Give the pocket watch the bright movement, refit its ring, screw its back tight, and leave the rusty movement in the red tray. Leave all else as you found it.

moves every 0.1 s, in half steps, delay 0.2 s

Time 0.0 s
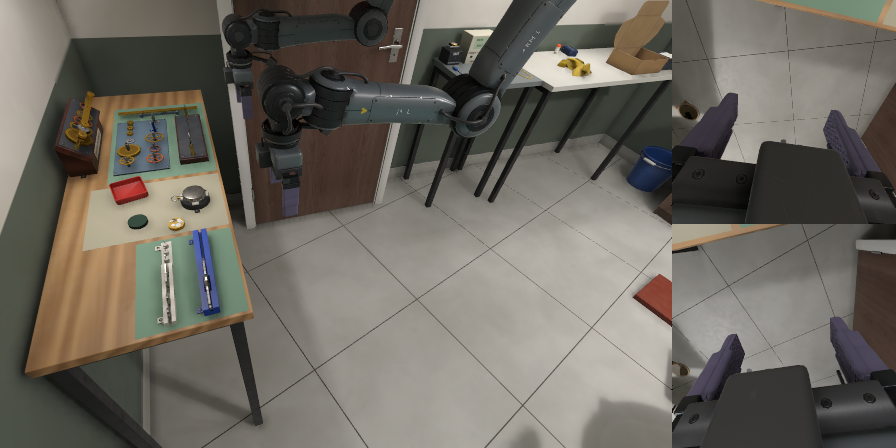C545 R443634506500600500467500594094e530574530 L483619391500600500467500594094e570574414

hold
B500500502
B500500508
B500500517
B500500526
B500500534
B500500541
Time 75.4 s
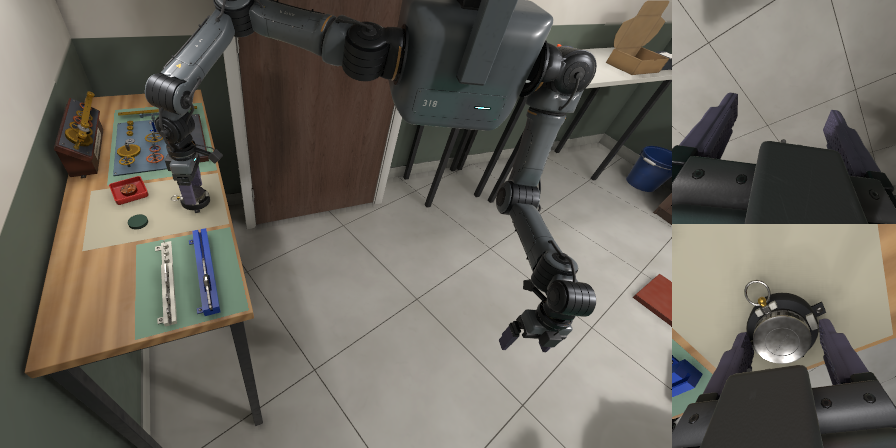C545 R413671448501600500496500600072e445566504 L634700354500600500400500503094e645655443

R501488497
R500466500
R500442500500500500522
R500422500
R498418501e512460513
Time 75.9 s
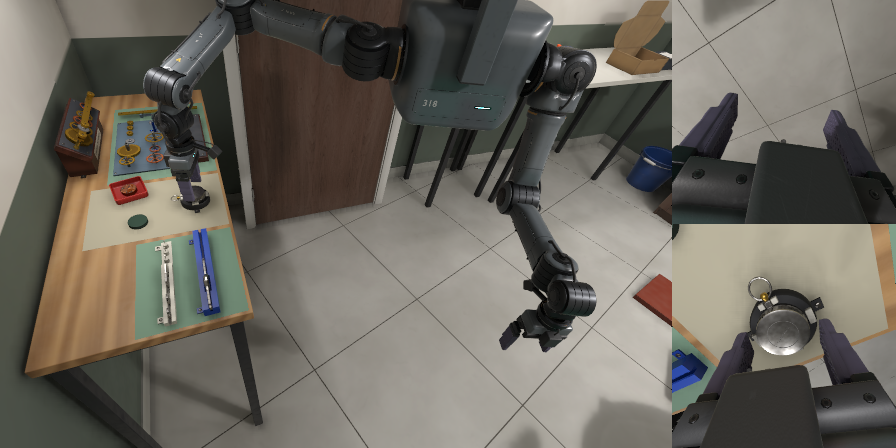C545 R413666448501600500497500600072e446565505 L634700354500600500400500503094e645655443

R500430500e512446502
R500452500e508454494
hold
R502496499
hold
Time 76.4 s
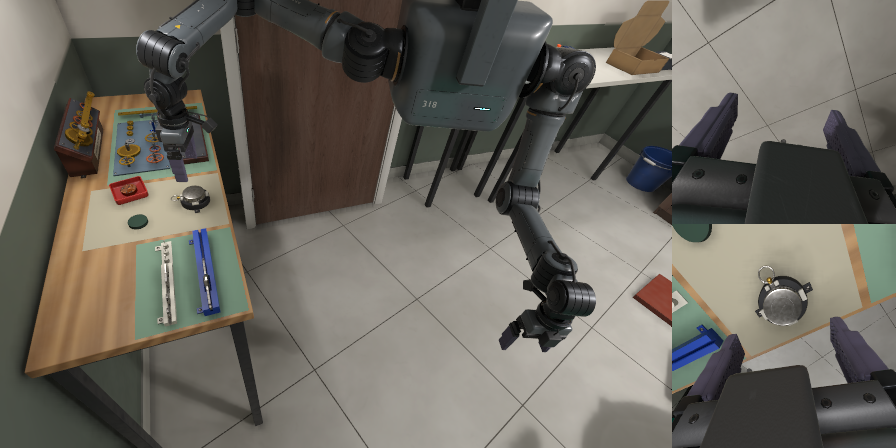C545 R413648448500600500497500600094e449555508 L634700354500600500400500503094e645655443

hold
hold
hold
hold
hold
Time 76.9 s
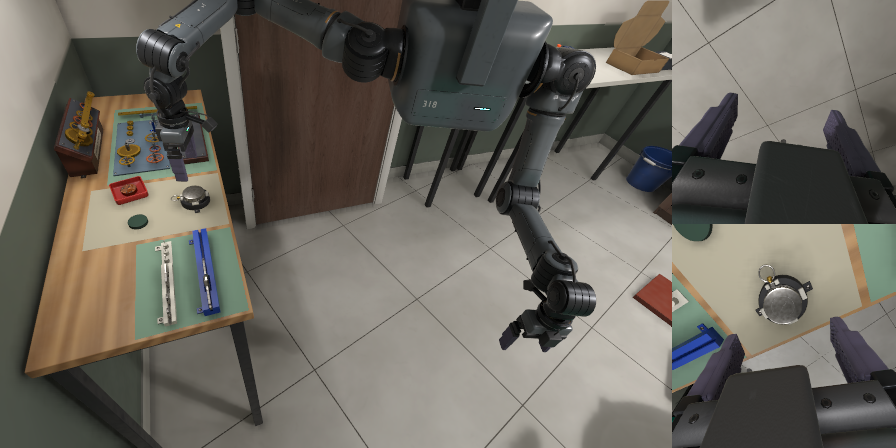C545 R413648448501600500496500600094e449555507 L634700354500600500400500503094e645655443

hold
hold
hold
hold
hold
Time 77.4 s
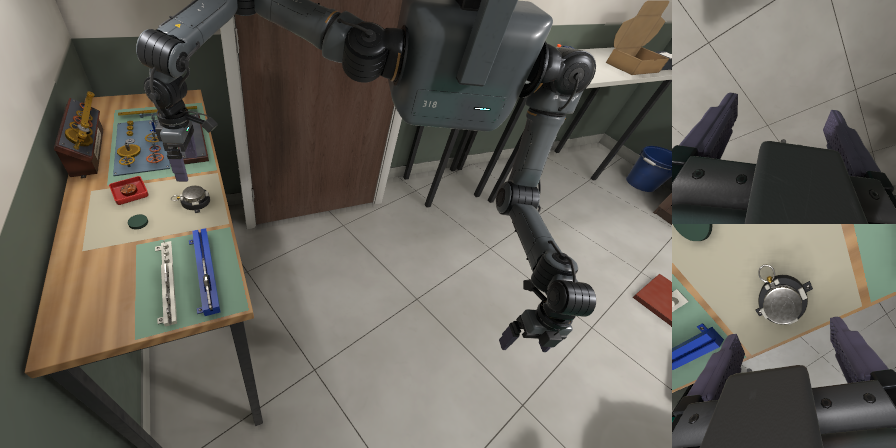C545 R414648448501600500496500600094e449555507 L634700354500600500400500503094e645655443

done
